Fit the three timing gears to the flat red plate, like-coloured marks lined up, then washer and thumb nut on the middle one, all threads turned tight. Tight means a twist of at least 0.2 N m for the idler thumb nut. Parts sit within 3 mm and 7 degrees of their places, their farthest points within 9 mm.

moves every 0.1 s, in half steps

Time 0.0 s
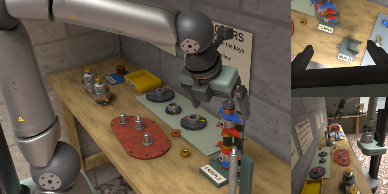C529 R534605416530590531579495439110e428536407

hold
R500494504500494500500
R497486508500484500500
R494488526502468500500
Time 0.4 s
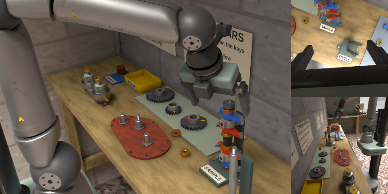C529 R534604417528590533583495444110e429535407

R488494551502448500460
R482504567502436500460
R480514571504432500480
R480522571504430502500
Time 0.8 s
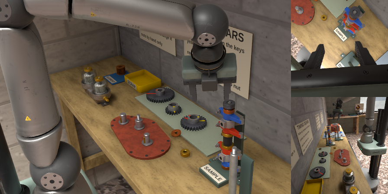C529 R530604430511589544599495485062e435535407

R480526569504430504500
R481526565502430502500
R481528563498430502500
R481530561494430500500
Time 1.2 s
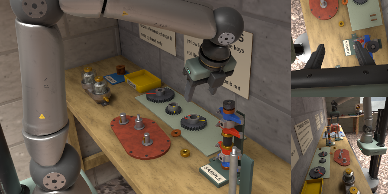C529 R525611446482590541589498545061e448536409

R483532559492430497500
R485532555488432495500
R488534553487434491500
R490534551487434485500
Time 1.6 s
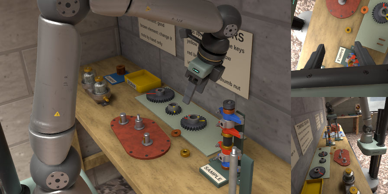C529 R522619458471594519554500584061e458538415

R492532551490434481500
R494532554492434479500
R494534554492434477500
R496534554496434478500
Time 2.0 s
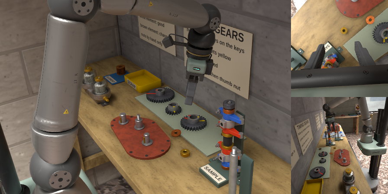C529 R521626470482598500506502600061e461539421

R497532556500434478500
R495532556504434478500
R493534560506434480500
R493534562505432486500
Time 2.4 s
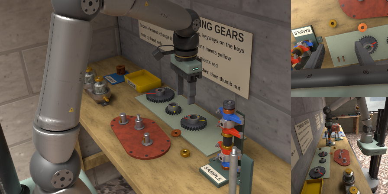C529 R520633483498600497456502590061e462540425

R495534562505432490500
R493536562502432496500
R489536561500432502500
R489536559494432505500
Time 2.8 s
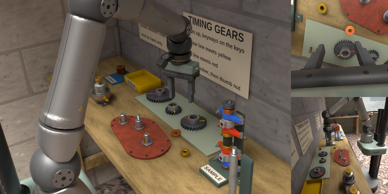C529 R518641497501600497417502555061e469544431

R489534555487432509500
R490534553479434508500
R492532549473436508500
R492530547470438503500
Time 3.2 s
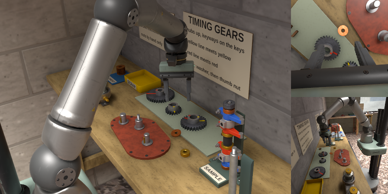C529 R516649508500598479400501507061e479553444

R494530546468440501500
R494530546464440497500e515560580
R498528544463440491500e503560579
R502528546465442485500
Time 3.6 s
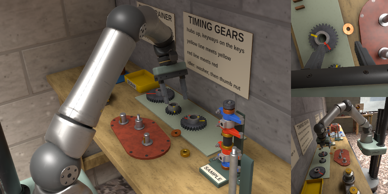C529 R515655519518589457408500461061e483566462

R502526548467442483500
R502526552471440482500
R501528554476438478500
R501528558482436478500
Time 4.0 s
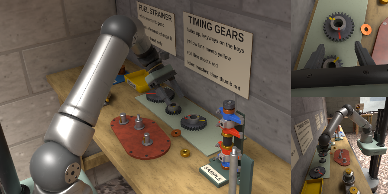C529 R516661531551574456435500424061e476576476

R501530562488436481500
R500524552493448487500
R499516536499464494500
R500510518500480498500
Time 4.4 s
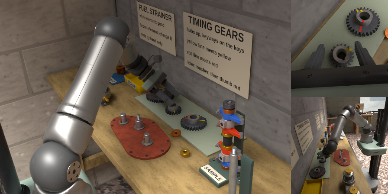C529 R516666540569567474465500406061e471578480

hold
hold
hold
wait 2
R500502498
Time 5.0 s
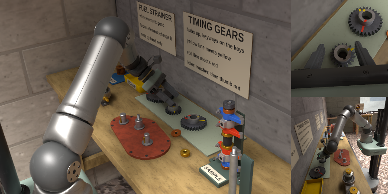C529 R516666541570567475466500406061e471577480

R499508494
R499518494
R498524496
R498526498
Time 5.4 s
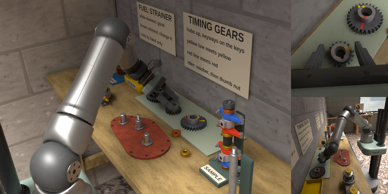C529 R515670540570567475466500406061e471578480

R500524500
R500516502
R500508500
R500504500
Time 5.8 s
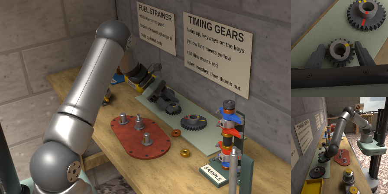C529 R515673540570567475466500406061e471580482

hold
hold
R500500500500500500460
R500500500500500500460
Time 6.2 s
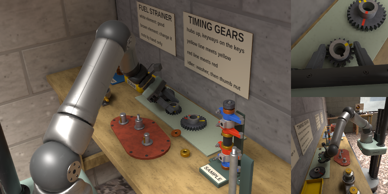C529 R515673540570567474466500406056e471581482

R500500500500500500460
R500500500500500500490
R500502500500500500490
R500502500500500500490
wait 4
R500500500502500500510
R500500500502500500505
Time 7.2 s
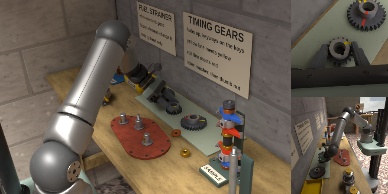C529 R515673540570567474466500406048e471580482

hold
hold
hold
R502496498
R504494498500500500460
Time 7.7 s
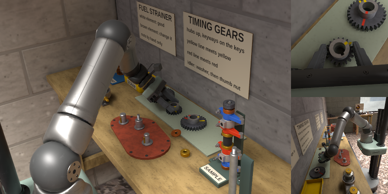C529 R515673540570567475466500406053e471580482

R502496500500500500460
R500498502500500500490
R500498500500500500490
R500500500500500500490
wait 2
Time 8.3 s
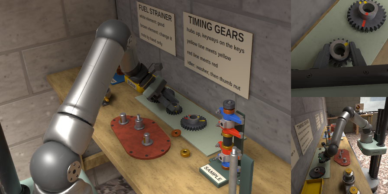C529 R516673540570567475466500406039e471580481

R500498500
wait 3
R498486500500498500500
R492472497500494500500
R469462489500482498500
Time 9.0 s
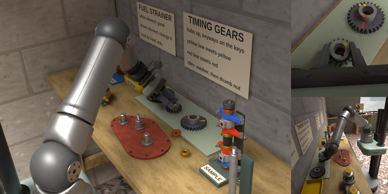C529 R515670539570567476468500405039e471577480

R443460483500472498500
R424464478500468500500e472436455
R420476475500466500500
R416484475500464500500
